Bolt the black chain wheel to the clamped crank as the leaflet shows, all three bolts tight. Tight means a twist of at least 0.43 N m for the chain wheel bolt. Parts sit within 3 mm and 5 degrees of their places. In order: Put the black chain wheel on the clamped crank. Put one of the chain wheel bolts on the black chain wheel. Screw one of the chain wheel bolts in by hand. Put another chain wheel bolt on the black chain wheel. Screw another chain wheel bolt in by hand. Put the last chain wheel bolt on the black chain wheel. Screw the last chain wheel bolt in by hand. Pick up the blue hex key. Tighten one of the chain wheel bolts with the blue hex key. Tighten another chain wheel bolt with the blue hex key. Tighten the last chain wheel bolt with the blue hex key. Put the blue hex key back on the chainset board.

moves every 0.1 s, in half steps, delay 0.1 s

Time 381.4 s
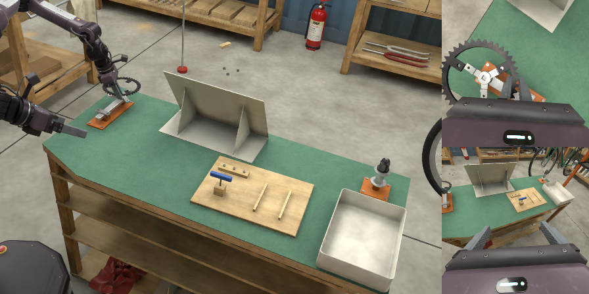C537 R417684501566559546568480430110e327676420 L412767671535594502508500400014e322669681

hold
L496498498
hold
L498498499
hold
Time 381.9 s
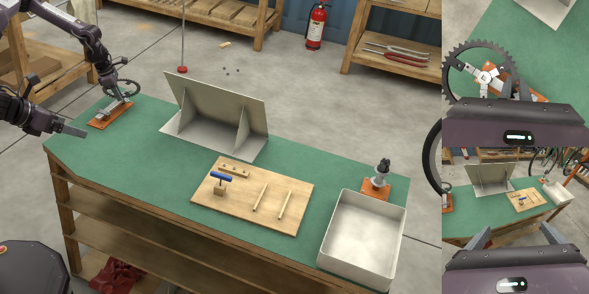C537 R417684501566559546568480430110e327676420 L412768671535594503508500400014e322669681

L497508501
L497524503501498498500
L496532505
L497528503
L497520501
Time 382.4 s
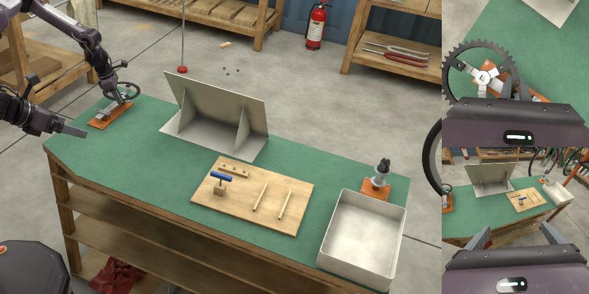C537 R417684501566559546568480430110e327676420 L412774672536593503509500400014e324669681

L498514499
L496508498
hold
hold
L498500499500500500510
L498500499500500500509
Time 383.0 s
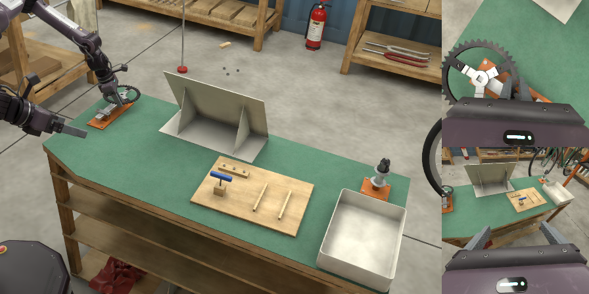C537 R417684501566559546568480430110e327676420 L412776672536593503509500400014e326669681

hold
hold
L498484499498496499500
L497458501496490500500
L494434508497468501500
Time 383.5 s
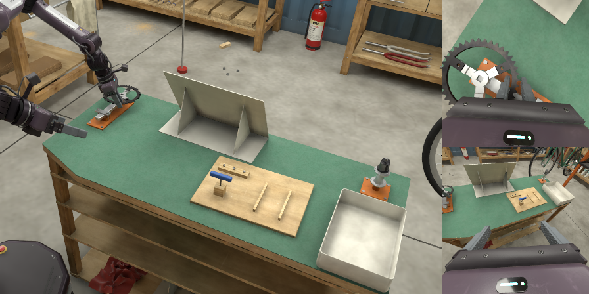C537 R417684501566560546568480430110e327676420 L412774672536593503511499401023e323669681

L486422518497438503500
L482422525497424503500
L481434533500426500500
L481450533501440498500
L483466528499460497500
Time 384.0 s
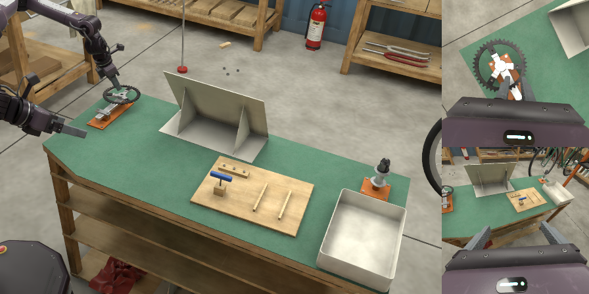C537 R417684501566559546568480430110e327676420 L408755679529594520564497423023e319668682

L487478518498476499500
L494490508498490499500
L497498501
hold
hold
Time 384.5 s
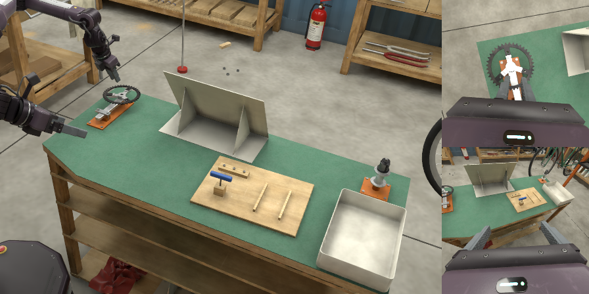C537 R417684501566559546568480430110e327676420 L406752682526594523575495434023e318668682

B503498497
B512491490
B524481480
B534473472
B539469467
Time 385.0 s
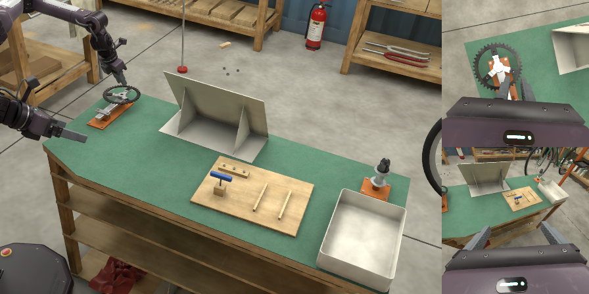C537 R424684484569559542563479425110e329676411 L426752666528594521570495429023e335668673

B537470468
B531476474
B520485484
B508494493
B507495493
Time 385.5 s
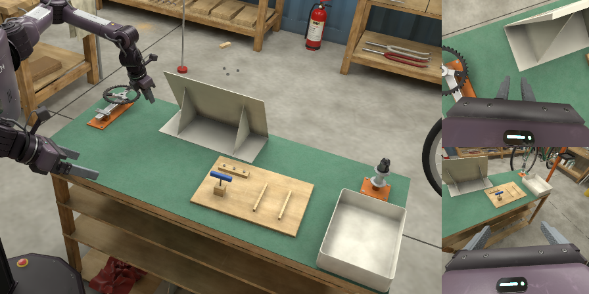C537 R432684465572559537558480421110e332677398 L447751646529594519565495424023e358669659

B517490486
B530482477
B538477471
L514498482 B541475470
B538477472
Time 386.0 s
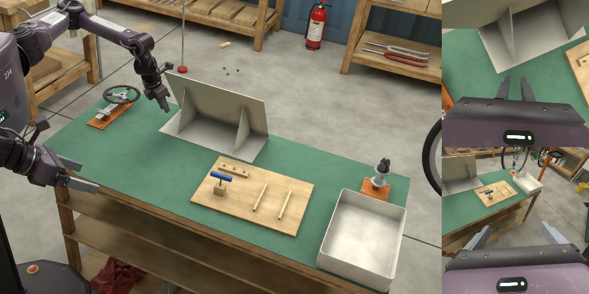C537 R442685444574560531551480416110e334676386 L472752623531594516558495418023e385668643

B530482478
B518489486
B507496494
B507498495
B517496489
